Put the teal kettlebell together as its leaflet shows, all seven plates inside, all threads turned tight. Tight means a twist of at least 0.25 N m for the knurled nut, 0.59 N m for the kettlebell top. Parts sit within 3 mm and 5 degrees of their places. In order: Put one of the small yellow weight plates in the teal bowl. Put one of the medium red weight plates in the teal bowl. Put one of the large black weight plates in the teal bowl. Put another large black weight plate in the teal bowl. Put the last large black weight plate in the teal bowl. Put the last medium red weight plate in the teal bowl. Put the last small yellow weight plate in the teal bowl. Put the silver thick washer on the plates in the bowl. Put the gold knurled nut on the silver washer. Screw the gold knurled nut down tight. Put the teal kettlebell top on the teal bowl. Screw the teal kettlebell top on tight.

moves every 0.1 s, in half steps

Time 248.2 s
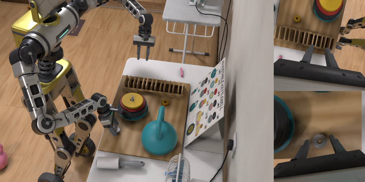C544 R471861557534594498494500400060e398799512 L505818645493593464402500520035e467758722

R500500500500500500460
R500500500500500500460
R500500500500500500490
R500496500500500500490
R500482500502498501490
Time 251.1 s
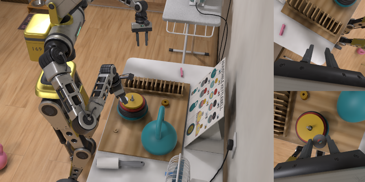C544 R484828580532594511529501404043e443788505 L505818679505593464401500486035e444758738

B517501554
B514501541
B509500527
L501500498 B504500512
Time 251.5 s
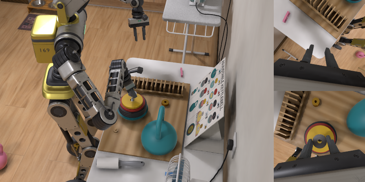C544 R493828590531594514540501408043e463788511 L503818690509593464403500475035e434758742

R497498496
hold
R500500500
hold
hold
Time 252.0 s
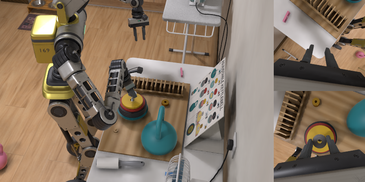C544 R493828589531594514540501408043e463788511 L503818690509593464403500475035e434758742

R501508503
R500518504498500499500
R501524503
R499524502
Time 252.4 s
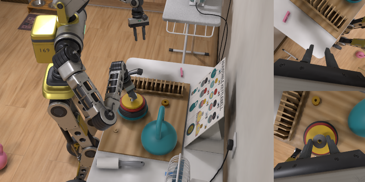C544 R493832590531594513540500408043e463790512 L503818690509593464403500475035e434758742

R500524500
R500524500
R500522500
R500520500500500500512
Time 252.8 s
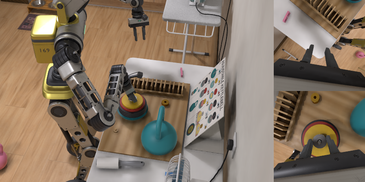C544 R493837590531594513540500408043e461791512 L503818690509593464403500475035e434758742

R500512500
hold
hold
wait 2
R500486500499492502507
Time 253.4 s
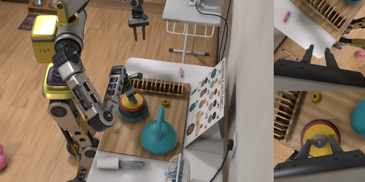C544 R493838590531594513540500408055e460792512 L503818690509593464403500475035e434758742

R502472501496482503500
R507460504492470503500
R516454508488458505500
R537464515487442507500
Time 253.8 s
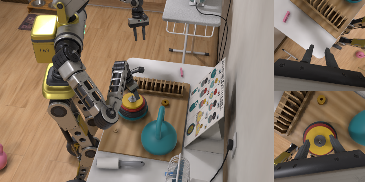C544 R494830591526595514559496419062e466787513 L503818690509593464403500475035e434758742

R560480520485434508500
R576502524485434508500
R583522528485436508500
R584538526486438506500
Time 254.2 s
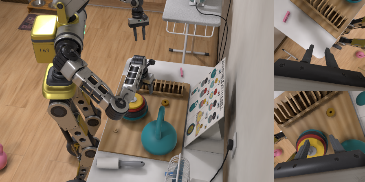C544 R510830596513598513590494458062e477781521 L503818690509593464403500475035e434758742

R582546525486438504500
R578554523486438506500
R575560521486440506500
R565560518488446505500
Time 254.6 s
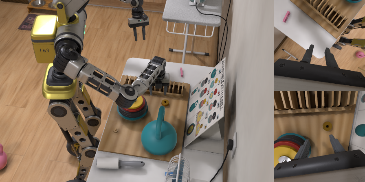C544 R527841601503600506600497504062e486780538 L503818690509593465403500475035e434758742

R552554514489452503500
R538540509493466501500
R524526506496478500500
R512514502
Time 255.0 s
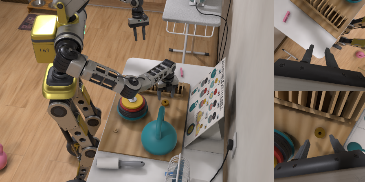C544 R536850604500600500595500530062e489780551 L503818690509593464403500475035e434758742

R503506499498496499500
hold
hold
R498522508
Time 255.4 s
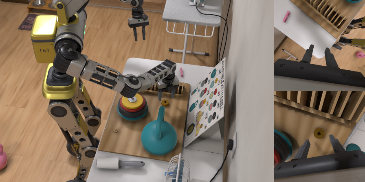C544 R536851604500600500595500532062e489780552 L503818690509593464403500475035e434758742

R496544512501502498500
R495552509
R498546504500500500460
R500528500500500500460
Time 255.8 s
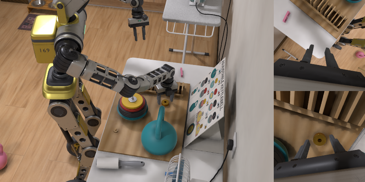C544 R536861605500600500595500531060e487784556 L503818690509593464403500475035e434758742

R500510500500500500460
R501502498500500500490
R501502498500500500490
R501502498500500500490
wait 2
R500500500
R500492500500492500500
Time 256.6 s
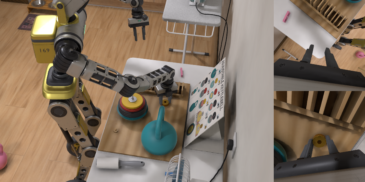C544 R536862605500600500595500532039e487784557 L503818690509593464403500475035e434758742

R500478500500480500500
R498458499501466498500
R495444497500452500500
R486432493500438500500
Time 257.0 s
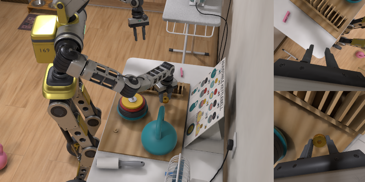C544 R535854605501600500584499554039e489780552 L503818690509593464403500475035e434758742

R475428491500426500500
R459432488499420502500
R447438481499418502500
R433446476499418502500
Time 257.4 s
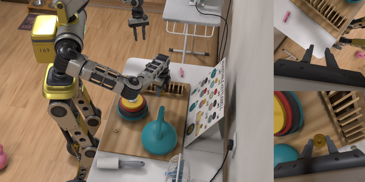C544 R527839602501600500540500592039e490773541 L503818690509593464403500475035e434758742

R422452472499418502500
R416458471499418502500
R417462470499418502500
R417466470499418502500
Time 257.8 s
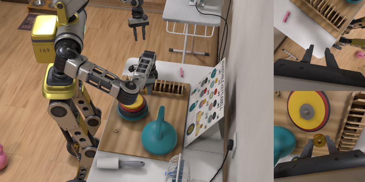C544 R509830596501600500478500598039e487767527 L503818690509593464403500475035e434758742

R420472472499422502500
R431484477499432502500
R446496483499446502500
R464504488499462502500
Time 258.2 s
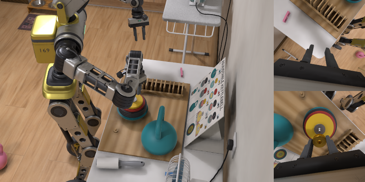C544 R494826591500600500433500574039e483764520 L503818690509593464403500475035e434758742

R480508492502476501500
R490506497
R497502501500498500500
hold
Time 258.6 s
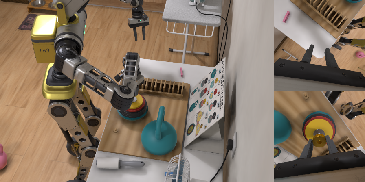C544 R491827590500600500425500566039e482764518 L503818690509593464403500475035e434758742

R500498500
R500500500
R501508498
R500516496497500501500
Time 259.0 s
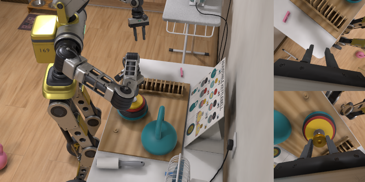C544 R492828590500600500425500566039e482765518 L503818690509593464403500475035e434758742

R499522497
R498524499
R500522500
R500520500
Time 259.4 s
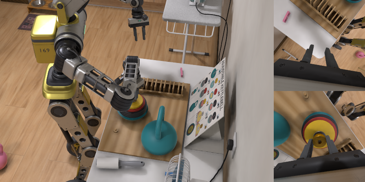C544 R492833589499600499425500566039e482767519 L503818690509593464403500475035e434758742

R500514500
R500508500500508500500
R502502501500550500500
R502502501498594499500
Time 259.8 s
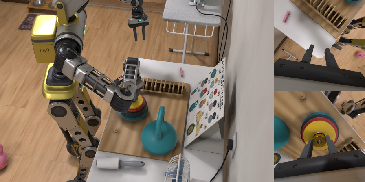C544 R491835589499600499430500572039e482769519 L502818690509593464403500475035e434758742

R502502501498614499500
R502502501499618497500
R503502499499620497500
R503502499498620499500
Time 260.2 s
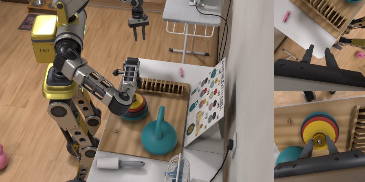C544 R491835589499600500518500598039e479774519 L502818690509593464403500475035e434758742

R503502499498620499500
R503502499496620498500
R503502499496620498500
R501502498498620499500
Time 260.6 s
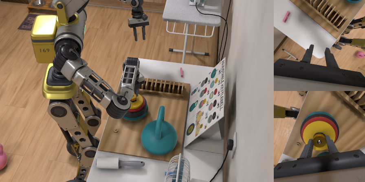C544 R491835590499600499588501547039e477779519 L503818690509593464403500475035e434758742

R502502496498620499500
R502502496498620499500
R502502496498618499500
R502502496498618499500e482534509
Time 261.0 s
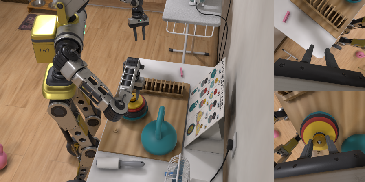C544 R492835590499600500592501460039e474784520 L503818690509593464403500475035e434758742

R502502496498618499500
R500502496496618498500
R499502497496620500500
R499502497497620501500e493512505
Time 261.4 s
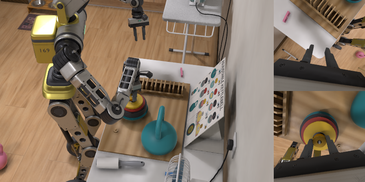C544 R492835589499600500525500403039e470792522 L503818690509593464403500475035e434758742

R499502497496618498500e499500502
R499502497496618498500e499502502
R499502497497618501500e500502500
R499502497497618501500e498506504
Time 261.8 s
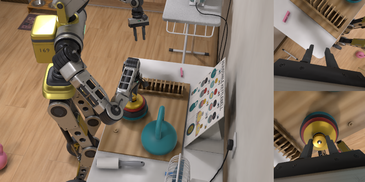C544 R492835589499600500440500420039e470792522 L503818690509593464403500475035e434758742

R498502499497618501500
R498502499497610501500
R500502500497568501500
R500502500499524502500
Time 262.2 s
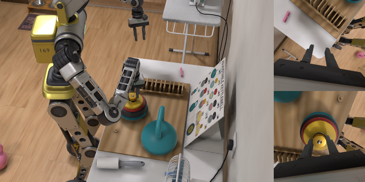C544 R492835589499600499402499480039e467796524 L503818690509593464403500475035e434758742

R500502500500504500500
hold
hold
R500502500500450500525
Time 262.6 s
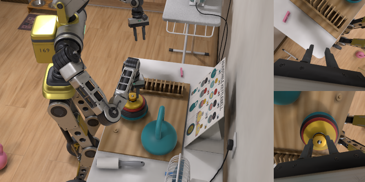C544 R492835589500600499402499478040e467796524 L503818690509593464403500475035e434758742

R500502500501400503500
R502502501502382501500
R500500500502382501500
R500498500502382501500
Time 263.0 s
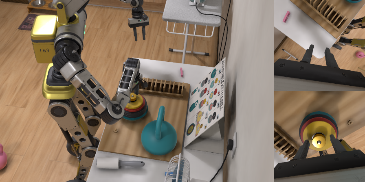C544 R492836589499600499455499411064e471790521 L503818690509593464403500475035e434758742

R500498500502382501500
R499500502502382501500
R499500502500382500500
R500500500500384500500
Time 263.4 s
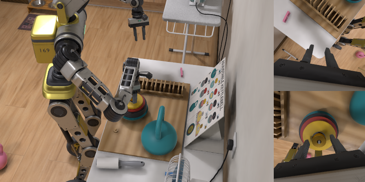C544 R491836589500600499542499409064e474784520 L503818690509593464403500475035e434758742

R502500501502384501500
R500500500502382501500
R500500500502382501500
R500500500502382501500
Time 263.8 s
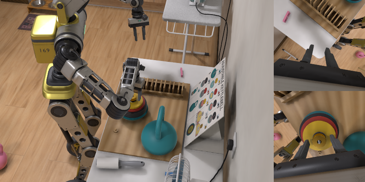C544 R492836589500600500597500475064e477779519 L503818690509593464403500475035e434758742

R500500500500382500500
R500500500500382500500
R499498502502382501500
R500500500500382500500
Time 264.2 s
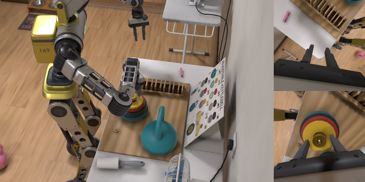C544 R492835589500600500580500560064e479774518 L503818690509593464403500475035e434758742

R500500500500382500500e512472502
R500500500500384500500
R502500501500384500500
R500500500500382500500
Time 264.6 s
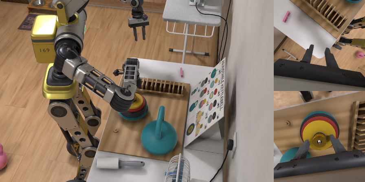C544 R492836589500600500504500600064e482768519 L503818690509593464403500475035e434758742

R500498500500382500500
R500500500499382502500
R499500502499390502460
R500500500500430500460
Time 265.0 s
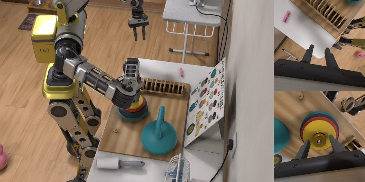C544 R492836589500600500429500570044e483764520 L503818690509593464403500475035e434758742

R500500500500480500460
R500500500500544500490
R500500500500594500490
R500500500500616500490
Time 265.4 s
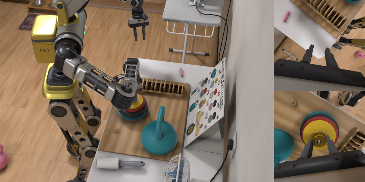C544 R492836589500600500454500589039e483765519 L503818690509593464403500475035e434758742

R500500500500618500500
R500500500500618500500
R500500500500618500500
R500500500500618500500e494516499
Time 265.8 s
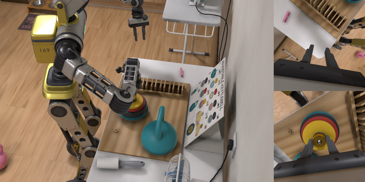C544 R492836589500600500550500586039e481770519 L503818690509593464403500475035e434758742

R500500500500618500500
R500500500500618500500
R500500500500618500500
R500500500500620500500
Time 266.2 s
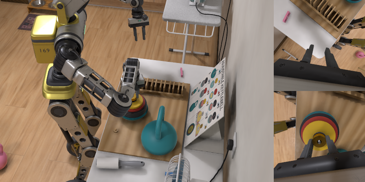C544 R492836589500600500599500515039e479775518 L503818690509593464403500475035e434758742

R500500500500620500500
R500500500500618500500
R500500500500618500500
R500500500500618500500
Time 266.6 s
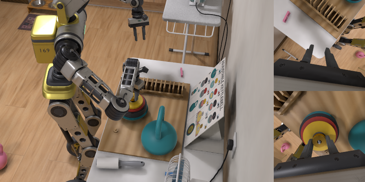C544 R492836589500600500573500432039e476780519 L503818690509593464403500475035e434758742

R500500500500618500500
R500500500500618500500
R500500500500618500500
R500500500500618500500
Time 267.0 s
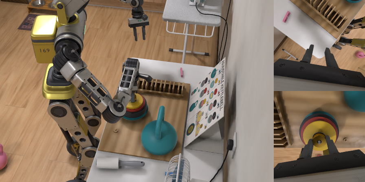C544 R492836589500600500492500400039e473786520 L503818690509593464403500475035e434758742

R500500500500618500500
R500500500500618500500
R500500500500618500500
R500500500500618500500
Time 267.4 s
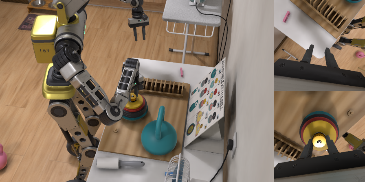C544 R492836589500600500417500444039e469793522 L503818690509593464403500475035e434758742

R500500500500610500500e485524512
R500500500500570500500
hold
R500500500500504500500
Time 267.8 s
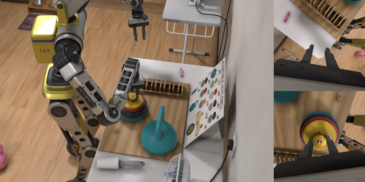C544 R492836589500600500402500482039e466797524 L503818690509593464403500475035e434758742

hold
R500500500500492500525
R500500500500450500500
R500500500500406500500
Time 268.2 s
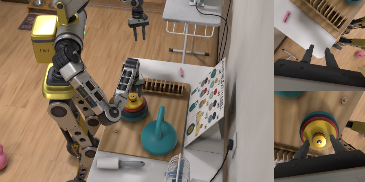C544 R492836589500600500409500458064e467795523 L503818690509593464403500475035e434758742

R501500498500386500500
R500500500500382500500
R500498500500382500500
R500498500500382500500
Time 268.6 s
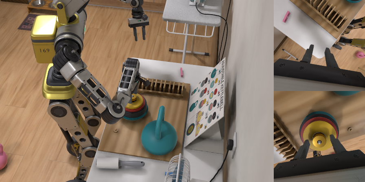C544 R492836589500600500476500403064e472789520 L503818690509593464403500475035e434758742

R500500500500382500500
R500500500500382500500
R500500500500382500500
R500500500500384500500
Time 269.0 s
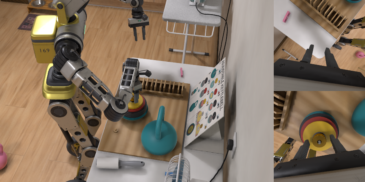C544 R492836589500600500561500421064e475783519 L503818690509593464403500475035e434758742

R500500500500384500500
R500500500500382500500
R500500500500382500500
R500498500499382502500
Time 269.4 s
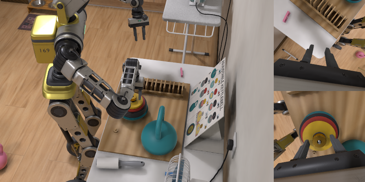C544 R491836589500600500600500497064e478777518 L503818690509593464403500475035e434758742

R500498500499382502500
R502500501500382500500
R500500500500382500500
R500500500500382500500e511474501
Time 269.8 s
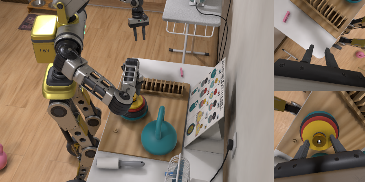C544 R492836589500600500565500576064e480772519 L503818690509593464403500475035e434758742

R499500502502382501500
R500500500500384500500
R500500500500384500500
R499500502500382500500
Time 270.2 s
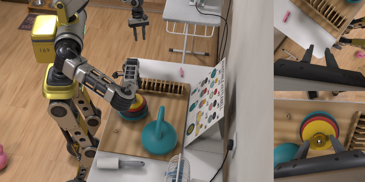C544 R492836589500600500481500598064e482767519 L503818690509593464403500475035e434758742

R500500500500382500500
R500500500500390500460
R501500498500430500460
R500500500500480500460
